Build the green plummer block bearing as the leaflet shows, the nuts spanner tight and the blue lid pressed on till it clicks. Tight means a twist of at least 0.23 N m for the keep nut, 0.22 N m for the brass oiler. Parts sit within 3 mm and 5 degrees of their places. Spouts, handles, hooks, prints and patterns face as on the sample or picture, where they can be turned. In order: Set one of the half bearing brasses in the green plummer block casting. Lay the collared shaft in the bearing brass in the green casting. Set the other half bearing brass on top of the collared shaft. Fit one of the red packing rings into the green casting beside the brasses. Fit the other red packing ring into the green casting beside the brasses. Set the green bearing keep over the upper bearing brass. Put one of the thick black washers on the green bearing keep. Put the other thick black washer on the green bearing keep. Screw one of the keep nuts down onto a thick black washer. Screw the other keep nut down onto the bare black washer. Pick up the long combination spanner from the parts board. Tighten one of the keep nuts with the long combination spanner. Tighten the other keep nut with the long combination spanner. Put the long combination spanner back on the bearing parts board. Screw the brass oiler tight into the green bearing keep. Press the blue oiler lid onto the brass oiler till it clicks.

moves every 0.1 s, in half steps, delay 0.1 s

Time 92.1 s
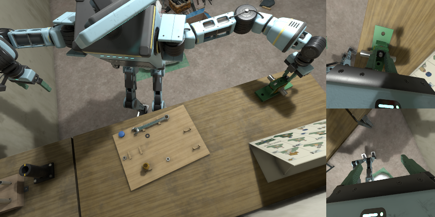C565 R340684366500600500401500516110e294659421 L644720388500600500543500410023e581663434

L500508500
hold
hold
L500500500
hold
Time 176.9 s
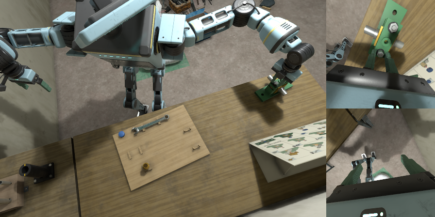C565 R339685366500600500401500516110e294659421 L628719380500600500568500427026e578658440

L500500500500394500500
L500502500500434500500
L500500500500474500500
hold
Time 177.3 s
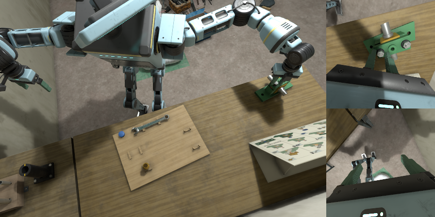C565 R340684366500600500401500516110e294659421 L628719380500600500599500489026e578657440

hold
L500500500500502500484
hold
hold
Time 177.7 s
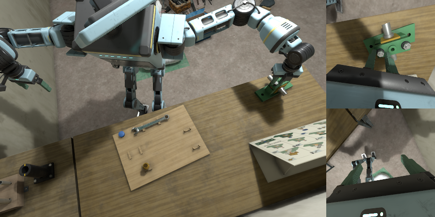C565 R340684366500600500401500516110e294659421 L628719380500600500600500491021e578657440

hold
L500500500500508500500
L500500500500548500493
L500500500500592500500
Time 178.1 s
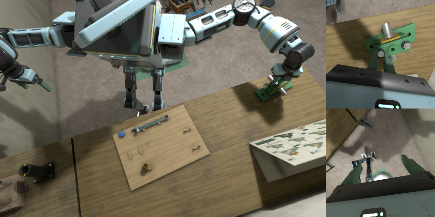C565 R340684366500600500401500516110e294659421 L628719380500600500599500488016e578657440

L500500500500612500500e500514503
L501500499500614500500
L503500500500616500500
L503500500499614499500
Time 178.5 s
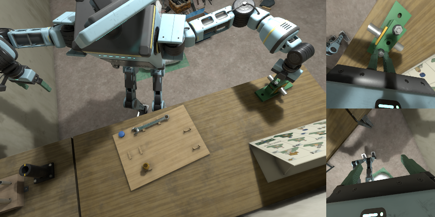C565 R340684366500600500401500516110e294659421 L628719380500600500563500423016e579659440

L503500500499614499500
L503500500500618497500e501512501
L501502499500616497500
L503502497499614499500
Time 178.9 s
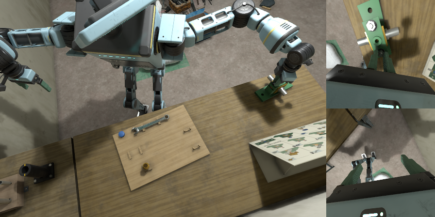C565 R339684366500600500401500516110e294659421 L628719380500600500481500402016e579660440

L503502497499616499500
L503502497499618499500e501506499
L503502497499618499500
L503502497499616499500
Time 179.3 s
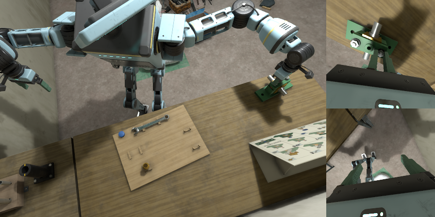C565 R339684366500600500401500516110e294659421 L628719380500600500413500450016e579661440

L501502496499616499500e500512503
L501502496499618499500
L500502497499616499500
L500502497499616499500
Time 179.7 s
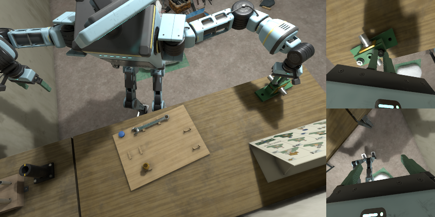C565 R340684366500600500401500516110e294659421 L628719380500600500406500534016e579663440

L500502497500616500500e500508500
L500502497500616500500
L500502497499616499500
L499502499499616499500
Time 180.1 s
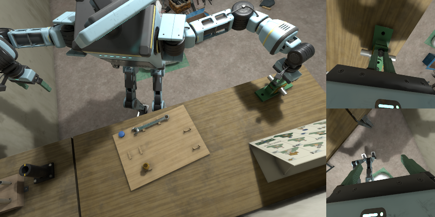C565 R340684366500600500401500516110e294659421 L628719380500600500467500594016e579664440

L499502499500616500500e500508500
L499502499500608500500
L499502499500568500500
hold
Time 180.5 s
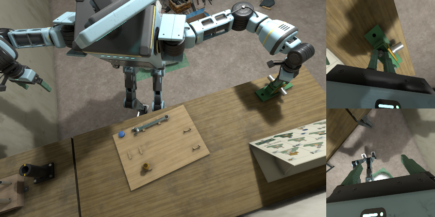C565 R340684366500600500401500516110e294659421 L628719380500600500549500587016e579664440

hold
L500502500500500500500
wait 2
L500502500500500500510
hold
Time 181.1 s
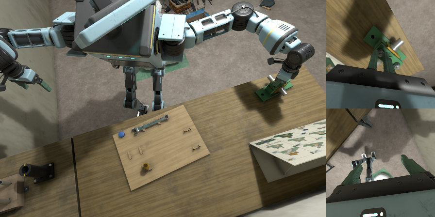C565 R339684366500600500401500516110e294659421 L628719380500600500558500581016e579664440

hold
hold
L500498500500490500500
L500498500500450500500
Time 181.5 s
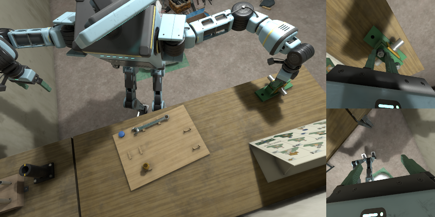C565 R340684366500600500401500516110e294659421 L628719380500600500558500581026e579664440

L500500500500408500500
L500500500500388500500e500500500
L500500500500386500500
L500500500500384500500
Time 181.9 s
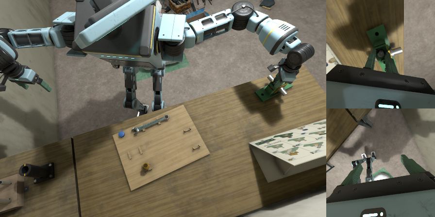C565 R340684366500600500401500516110e294659421 L628719380500600500504500600026e579664440

L500500500500384500500e500496500
L500500500499384501500
L500500500499384501500
L499500501500386500500e501498499
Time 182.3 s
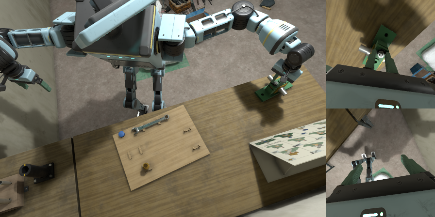C565 R340684366500600500401500516110e294659421 L628719379500600500426500567026e579663440

L500500500500386500500
L500498500500386500500
L500498500500384503500e500500500
L500500500499384501500
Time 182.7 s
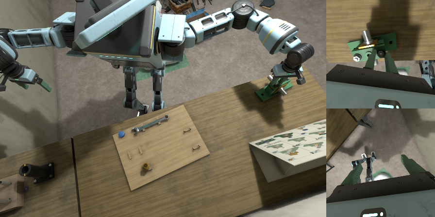C565 R340684366500600500401500516110e294659421 L628719380501600500401500487026e579661440

L500502500500384500500
L500500500501384501500
L500498500499384501500e499496501
L500500500500386500500
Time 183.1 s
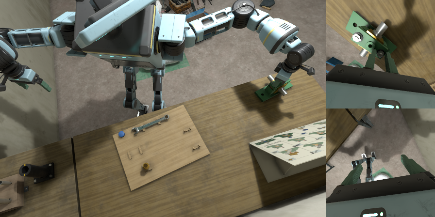C565 R340684366500600500401500516110e294659421 L628719380500600500447500415026e579660440

L500500500500384500500
L499500499500384500500e499498501
L500500500499384501500
L500500500499384501500
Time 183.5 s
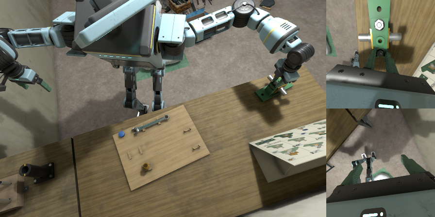C565 R340684366500600500401500516110e294659421 L628719380500600500530500405026e579659440

L500498500500384500500
L500498500500384500500
L500500500500392500500e500498500
L500500500500432500500
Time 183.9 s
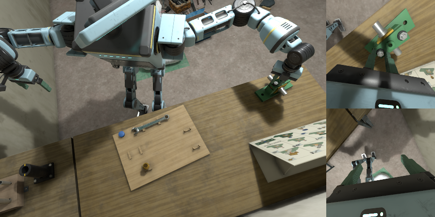C565 R340684366500600500401500516110e294659421 L628719380500600500592500462026e578657440

hold
hold
hold
L500500500500500500484
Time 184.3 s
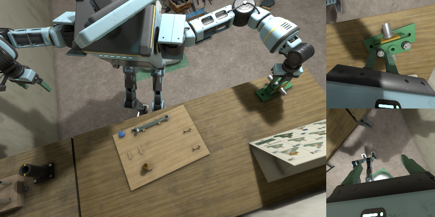C565 R340684366500600500401500516110e294659421 L628719380500600500600500491026e578657440

hold
hold
hold
L500500500500526500493
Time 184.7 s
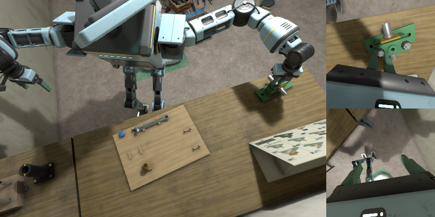C565 R340684366500600500401500516110e294659421 L628719380500600500600500491016e578657440

L500500500500572500500
L500500500500604500500
L501500501500614500500
L503500500500616500500e500510500
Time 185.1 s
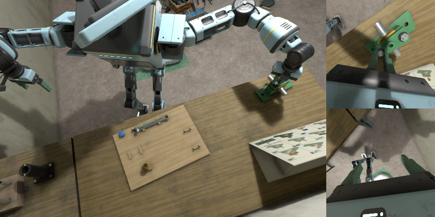C565 R340684366500600500401500516110e294659421 L628719380500600500585500448016e578658440

L503500500500616500500
L503500500499616499500
L503500500499616499500e501510501
L503502500500616497500
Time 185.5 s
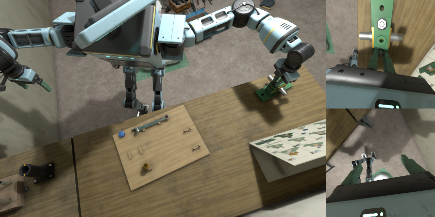C565 R339684366500600500401500516110e294659421 L628719380499600500514500401016e578659440

L504502498500616497500
L503502497499616499500
L503502497499616499500e501512501
L503502497499616499500
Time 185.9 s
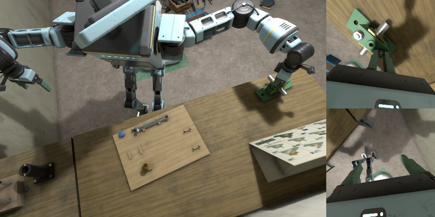C565 R339684366500600500401500516110e294659421 L628719380500600500433500425016e579660440

L503502497499616499500
L501502496499614499500
L501502496499616499500e501508499
L501502496499616499500
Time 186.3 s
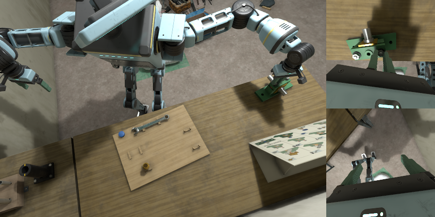C565 R339684366500600500401500516110e294659421 L628719380500600500400500502016e579662440

L500502497499616499500
L500502497499616499500e500508503
L500502497499616499500
L500502497499616499500
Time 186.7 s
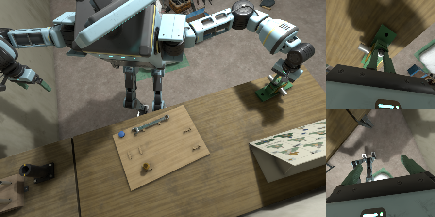C565 R340684366500600500401500516110e294659421 L628719380500600500438500578016e579663440

L500502497499618499500e500506500
L500500500500490500500
hold
hold
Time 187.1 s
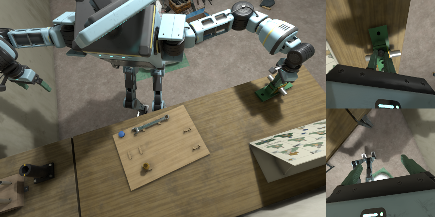C565 R339685366500600500401500516110e294659421 L628719380500600500487500599017e579664440

hold
hold
L500500500500500500512
hold
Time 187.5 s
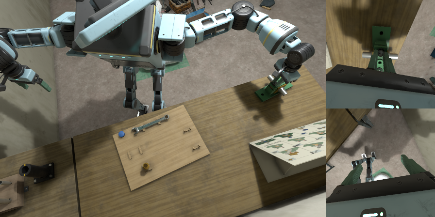C565 R340684366500600500401500516110e294659421 L628719380500600500472500596016e579663440

hold
hold
L500498500
L500484500
L496468499500502500504
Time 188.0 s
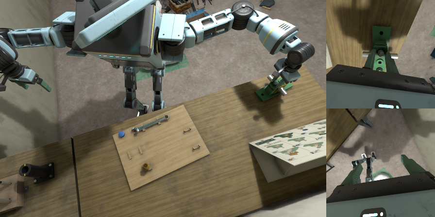C565 R340684366500600500401500516110e294659421 L628718380500600500472500596028e579663440

L469464483500518500500
L434468466500536500500
L409484452501550499500
L397500444501558499500e501504499
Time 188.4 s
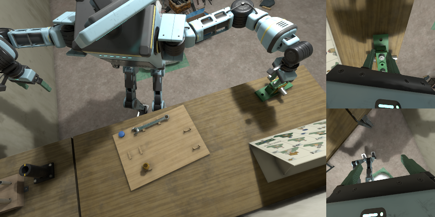C565 R340684366500600500401500516110e294659421 L619711375500600500490500600032e578661441

L390508440500560500500e505512491
L390510440499560501500
L390510440500562503500
L390508440501562501500
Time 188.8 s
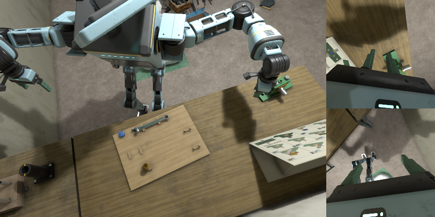C565 R340684366500600500401500516110e294658421 L595713362500600500536500593032e579662440

L392508441500560500500e515510447
L392508441500560500500e516512437
L390508440500560500500e516510428
L393508440499558501500e510510413
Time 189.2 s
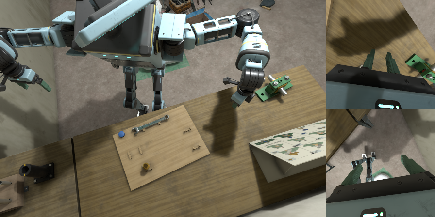C565 R340684366500600500401500516110e294658421 L571714349501600500574499567032e582663428

L390508440500560503500
L390508443500562500500
L389510450500562500500
L384508456500562500500
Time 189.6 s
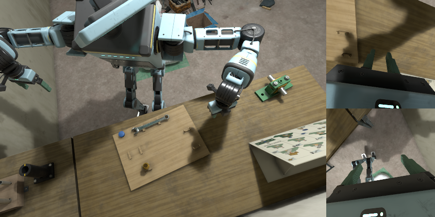C565 R340684366500600500401500516110e294658421 L546716336501600500596499527032e584665407

L383508466500560500500
L379508473499560501500
L377508482500562503500
L379508489501560501500e450512394
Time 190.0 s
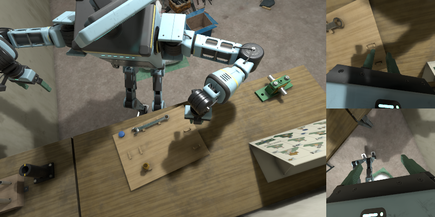C565 R340684366500600500401500516110e294658421 L520718329500600500598500480032e579669384

L378508499500558500500e441508397
L377508506499558501500e436512403
L379508513500558500500e428514407
L378506514500556500500e414510407
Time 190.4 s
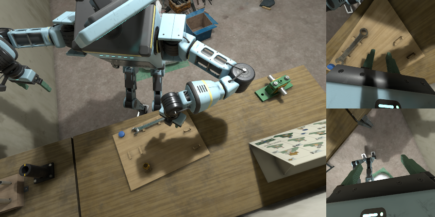C565 R340685366500600500401500516110e294658421 L493720330500600500579500439032e567672361

L379508516500556500500
L385512515500554500500
L406524513500542503500
L437542508500528503500
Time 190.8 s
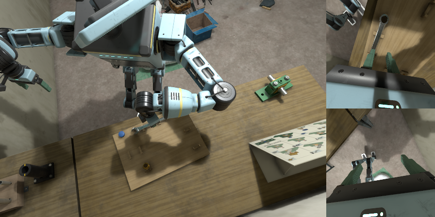C565 R339684366500600500401500516110e294658421 L467722333501600500548499412032e546675342

L470548503500514500500
L490546502500506500500
L497528500
L500512500
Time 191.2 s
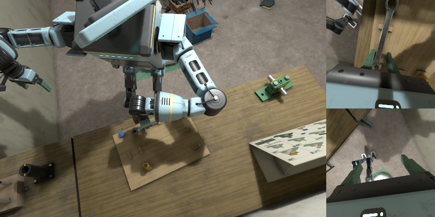C565 R340684366500600500401500516110e294658421 L461732334501600500539500408032e538680338

hold
hold
L501512501500502500500
L503524503
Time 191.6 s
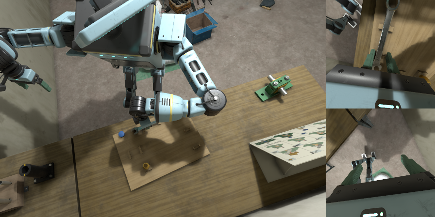C565 R340684366500600500401500516110e294658421 L461733334500600500539500408032e538681338

L503528503500502500500
L501524501
L500516500
Le500498500
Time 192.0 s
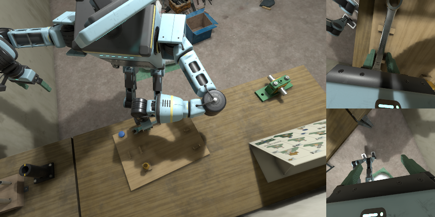C565 R340684366500600500401500516110e294658421 L461738335500600500538500407032e539684339

hold
hold
L500500500500500500476
hold
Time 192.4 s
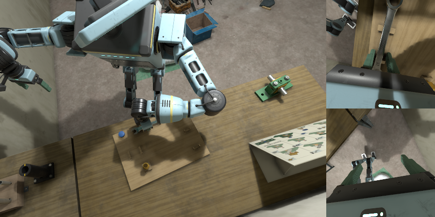C565 R340684366500600500401500516110e294658421 L461739335500600500538500407032e539684339

hold
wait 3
L500496500
L500480500
L501456501
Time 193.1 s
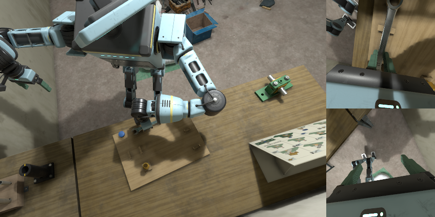C565 R340684366500600500401500516110e294658421 L461739335500600500538500407018e539684339

L510426501500496500500
L527408497500488500500
L566428489500468500500e558456531
L607464482500450500500e593472561
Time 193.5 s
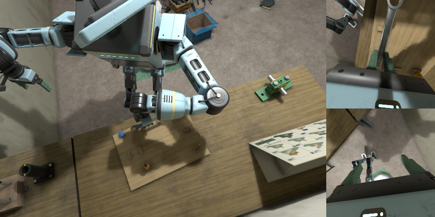C565 R339684366500600500401500516110e294658421 L464724334500600499542499409018e541677339

L625486480501442501500e604486582
L626492481500440500500e599490590
L625494486501438499500e583488593
L626494491501438499500
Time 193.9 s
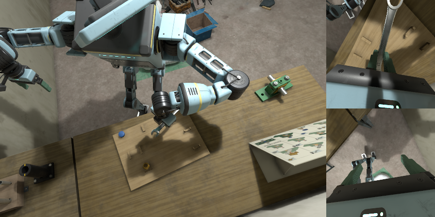C565 R340684366500600500401500516110e294658421 L489719330499600500575500434018e562672356

L628492501500436500500
L627492511499434499500
L623492524499434499500
L621492535500434500500
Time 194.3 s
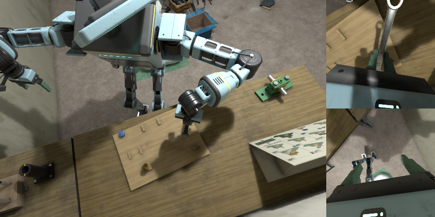C565 R340684366500600500401500516110e294658421 L517717330499600500597500477018e577669379

L616492547500434500500
L612494557501434499500e519490624
L611492564501434499500
L607492566500436500500
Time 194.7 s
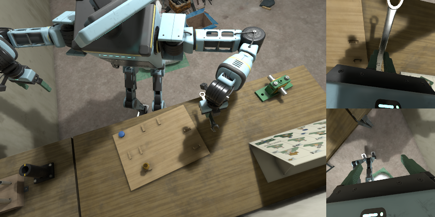C565 R340684366500600500401500516110e294658421 L543716340500600499596500527018e584666406

L607492569500436500500
L606492567501436501500
L606492565501436501500e480496586
L607494566501436499500e477498574
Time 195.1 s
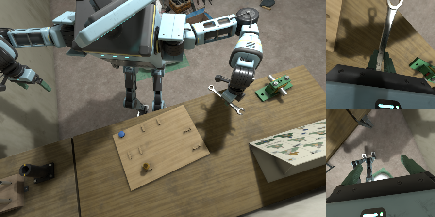C565 R340684366500600500401500516110e294658421 L567714354499600499572501570018e582662431

L607494566501436499500e477494562
L606492567501436499500e478494552
L602492563500438500500e481496542
L593498555500444500500e487496526
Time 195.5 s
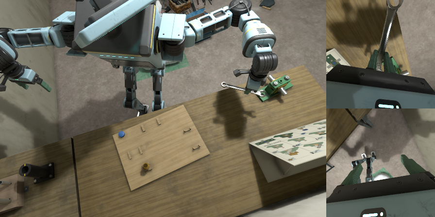C565 R340684366500600500401500516110e294659421 L591713369500600500530500596018e577662446

L563514537501462499500
L529528518501484499500
L507522504499496499500
hold
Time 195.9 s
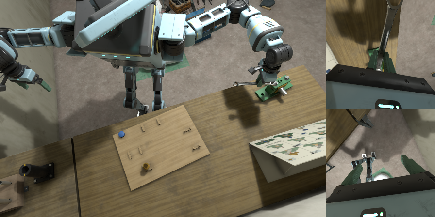C565 R340684366500600500401500516110e294658421 L605716378500600500501500600018e575662450

L499500499500500500500
L500498500
hold
L500502497
